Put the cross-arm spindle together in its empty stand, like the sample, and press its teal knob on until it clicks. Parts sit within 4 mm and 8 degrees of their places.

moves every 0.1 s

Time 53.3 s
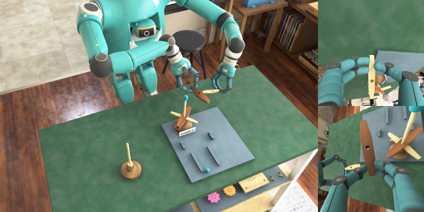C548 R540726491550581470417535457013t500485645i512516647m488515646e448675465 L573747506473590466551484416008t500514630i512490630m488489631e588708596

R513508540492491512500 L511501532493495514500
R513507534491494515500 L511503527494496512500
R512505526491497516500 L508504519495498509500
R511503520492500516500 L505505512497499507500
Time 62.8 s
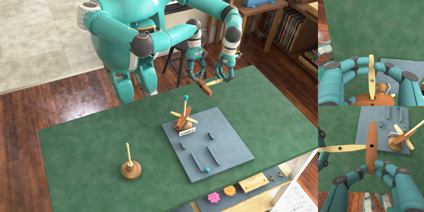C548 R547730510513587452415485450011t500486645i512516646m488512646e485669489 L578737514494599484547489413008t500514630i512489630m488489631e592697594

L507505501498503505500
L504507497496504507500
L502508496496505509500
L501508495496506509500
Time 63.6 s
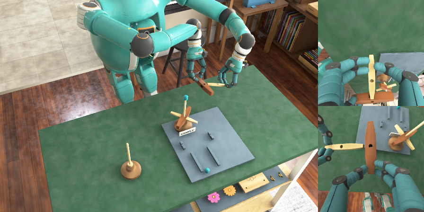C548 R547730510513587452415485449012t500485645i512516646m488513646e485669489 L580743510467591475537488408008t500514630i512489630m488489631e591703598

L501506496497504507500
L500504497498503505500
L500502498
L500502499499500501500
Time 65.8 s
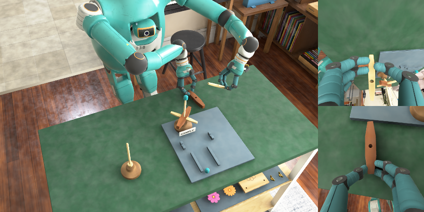C548 R541760517527589463416503446012t500485645i512516646m488513646e478689485 L580745508460588473534487407008t500514630i512489631m488489631e590705597

R500502500t500499500i500501500m500501500
Rt500498500i500502500m500502500
Rt500498499i500503499m500504500
Rt500497500i500504500m500505501
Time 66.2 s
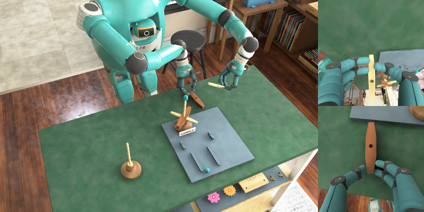C548 R541760517527589463416503446017t500482645i512519646m488514646e478689485 L580745508460588473534487407008t500514630i512489631m488489631e590705597

Rt500492500i500507500m500512501
Rt500493500i500504500m500514501
Rt500496500m500515501
Rm500512501
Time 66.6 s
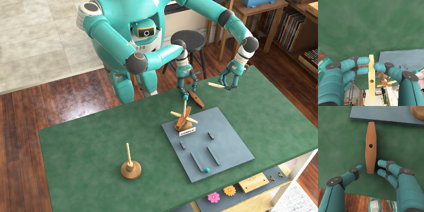C548 R541760518527589463416503446031t500475645i512523646m488524645e478689485 L580745508460588473534487407008t500514630i512489631m488489631e590705597

Rm500509501
hold
Rm500506502
Rm500505502
Rm500504502
hold
Rm500503502
hold
Rm500502502
Rm500502502
hold
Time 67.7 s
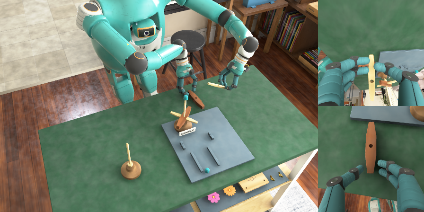C548 R541760518527589463416503446032t500475645i512523646m488526647e478689485 L580745509460588473534487407008t500514630i512489631m488489631e590705597

Rm500502502
Rm500501501
R500502499501500500500
R501501498503504501500m500501501
R502500497504508503500t500501500m500499500
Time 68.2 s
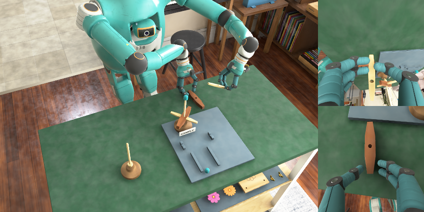C548 R541760517524590464414503450032t500475645i512523646m488525647e478689485 L580745508460588473534487407008t500514630i512489631m488489631e590705597

R504501497505510503500
R504501496506511503500t500502500i500498500m500497499
R503502497505510503500t500504499i500497500m500494499
R502502498503507502500t500509497i500493498m500490497
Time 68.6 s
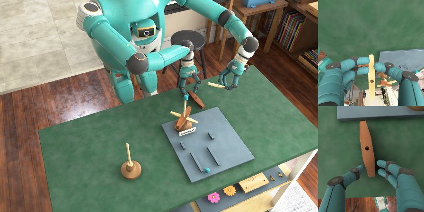C548 R542760516514594468407501463026t500478645i512521646m488523646e479690486 L580745508460588473534487407008t500514630i512489631m488489631e590705597

R501502499502503501500t500514495i500489497m500487496
Rt500497501i500501501m500501501
Ri500504502
R500501500t500498501i500502501m500502501
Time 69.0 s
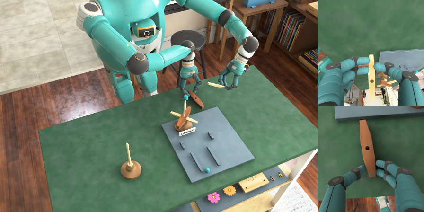C548 R542760516513594469406501465023t500479645i512520646m488518646e479691486 L580745508460588473534487407008t500514630i512489631m488489631e590705597

Rt500509498i500494498m500495499
Rt500517494i500487496m500489497
Rt500519492i500485494m500486495
Rt500516493i500486495
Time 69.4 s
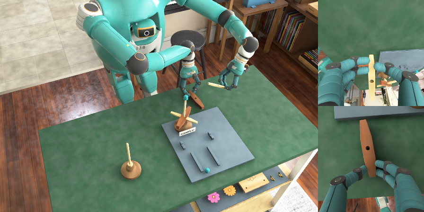C548 R542761516513594469406501465014t500485643i512517645m488516645e479691486 L580745508460588473534487407008t500514630i512489631m488489631e590705597

Rt500516493i500485495m500486495
hold
hold
R500494500 L499502502499498499500
R500487500 L497503505498494499500
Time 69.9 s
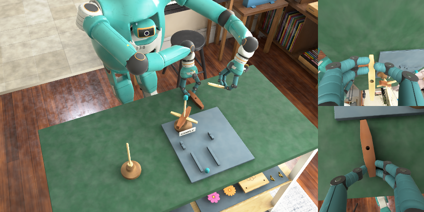C548 R542760516513594469407501465014t500485644i512516646m488516645e479690486 L580745509461588472535486407008t500514630i512489631m488489631e590705598

R501480500499499499500 L494503510497490499500
R501473498498497499500 L493504515496488500500i500505497
R502466492495493498500 L495505517495487503500
R505461487492489499500 L498505517496488506500
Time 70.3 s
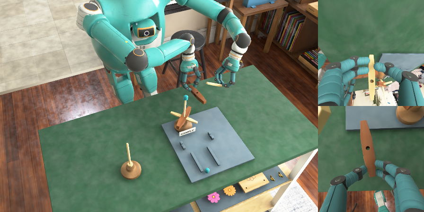C548 R543748514517593466409502459014t500485644i512516646m488516645e479683484 L578747514466586461551482416008t500514630i512490631m488489631e590709611

R509461488490490503500 L501505512498492506500
R512464493489493507500 L503505506498496505500
R510475497492496507500 L503504502499498503500
R507487499495499505500
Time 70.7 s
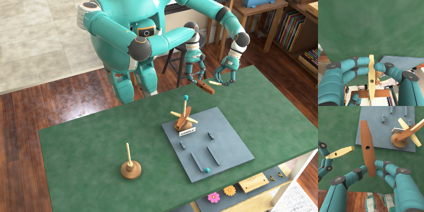C548 R546734511516588456414490449014t500485644i512516646m488516645e483671487 L578749518464582455559483421008t500514630i512490631m488489631e589711617

R504494499497500503500
R501497499
R500499500499500500500
hold
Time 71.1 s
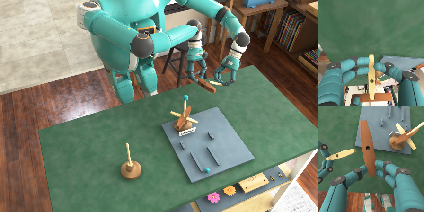C548 R548731510513587453415485450014t500485644i512516646m488516645e485670489 L578749517464582455559483421008t500514630i512490631m488489631e589711617

hold
hold
hold
L498500499501500500500
L496499497502501500500
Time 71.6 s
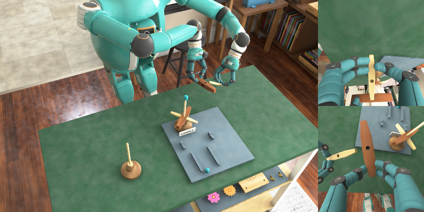C548 R548731510513587453415485450014t500485644i512516646m488516645e485670489 L578748517464582456559484421008t500514630i512490631m488489631e589711617

L496499496503501500500
L496500497503501500500
L496500497501501500500
L496500496499500501500
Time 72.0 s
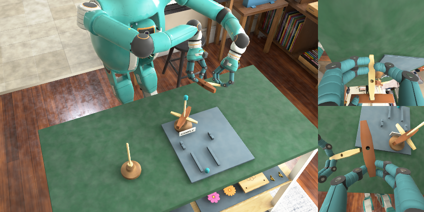C548 R548731510513587453415485450014t500485644i512516646m488516645e485670489 L576748516463583459558486420008t500514630i512490631m488489631e589710613

L496501497
L498502498
L499502499501500499500
L500500500502500498500
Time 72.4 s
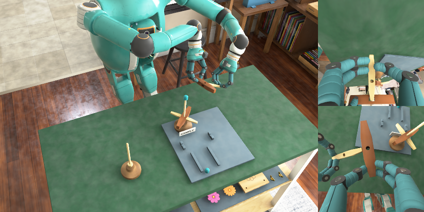C548 R548731510513587453415485450014t500485644i512516646m488516645e485670489 L575749515463584459558486420008t500514630i512490631m488489631e589711612

L501493502505499493500
L503487504509499488500
R500500500 L503484504511499486500
L502485504512498486500
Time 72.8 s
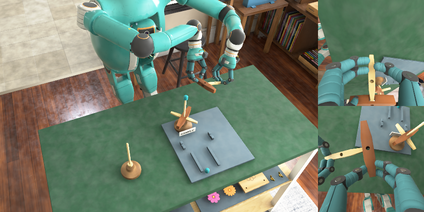C548 R548731510513587453415485450014t500485644i512516646m488516645e485670489 L576744517479593471557487419008t500514630i512490631m488489631e592705608

L502486503510498488500
L501488502508498491500
L499491500505499494500
L497494499503500496500
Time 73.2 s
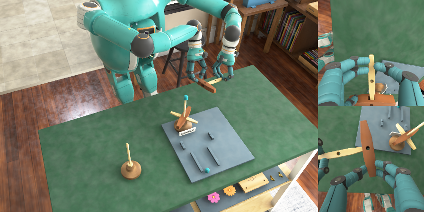C548 R548731510513587453415485450014t500485644i512516646m488516645e485670489 L577739517492598480558488419008t500514630i512490631m488489631e593699602

L497496499502500498500
L498498499501500499500
hold
hold
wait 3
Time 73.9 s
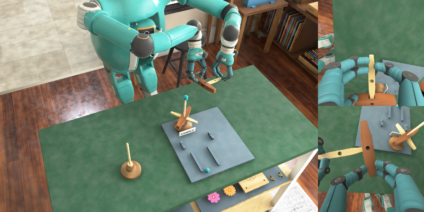C548 R548731510513587453415485450014t500485644i512516646m488516645e485670489 L576738517493598482557489419008t500514630i512490631m488489631e593698600

L498497498502500498500
L495495496503500497500
L493495495502500497500
L493497496501500498500
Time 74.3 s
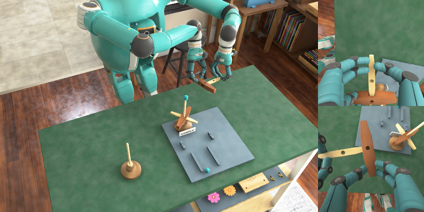C548 R548731510513587453415485450014t500485644i512516646m488516645e485670489 L574737516497599485557489418008t500514630i512490631m488489631e593697596

L493498495501500499500
L493498495
L494499495
L494499496
